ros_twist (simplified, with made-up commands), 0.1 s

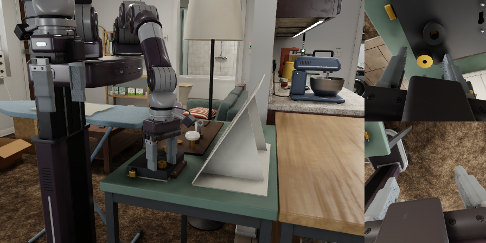R 189 -477 248, 1 1 -100, 0 -100 -1, 94. L 333 -272 48, 0 -1 -100, 56 83 -1, 59. Base. Camera 532 -983 352, -19 95 -25, 98 20 1

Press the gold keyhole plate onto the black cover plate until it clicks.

right_twist: {linear: {x: 0.000, y: 0.000, z: 0.000}, angular: {x: 0.00, y: 0.00, z: 0.00}}
right_gripper: {position: 0.094}
left_twist: {linear: {x: -0.005, y: 0.002, z: 0.023}, angular: {x: 0.00, y: 0.00, z: 0.00}}
left_gripper: {position: 0.059}
cmd_vel: {linear: {x: 0.000, y: 0.000}, angular: {z: 0.00}}
